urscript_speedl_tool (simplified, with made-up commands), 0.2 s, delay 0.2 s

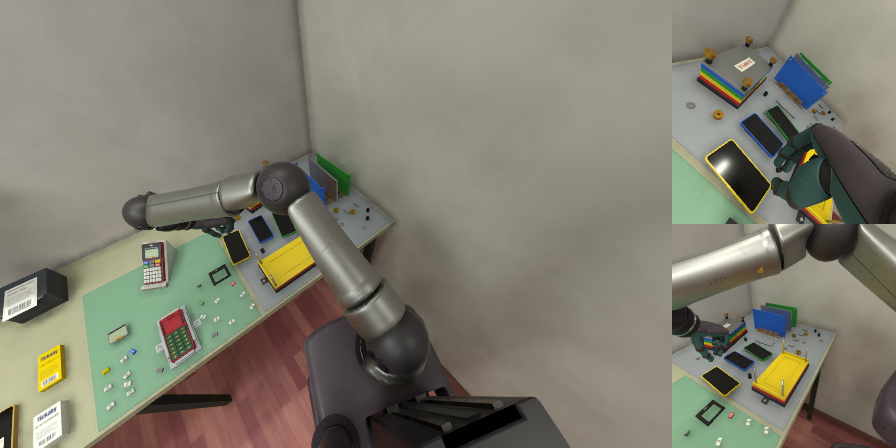R -369 598 422, 0 100 -1, 67 1 75, 12, tips 15 33 124, 23 60 125, 7 60 125, -10 40 66, -21 39 59. Base. Camera 1599, 0 80 61, 100 0 0

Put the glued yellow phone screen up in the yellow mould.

speedl(in_tool([0.052, 0.030, 0.149, -0.01, 0.02, 0.57]), a=5)
rq_move(66)
set_thumb([0.000, -0.093, 0.000])
set_index([0.000, 0.094, 0.000])
set_middle([0.000, 0.079, 0.003])
set_ring([0.000, 0.000, 0.000])
set_little([0.000, 0.000, 0.000])
set_base([0.000, 0.000, 0.00])
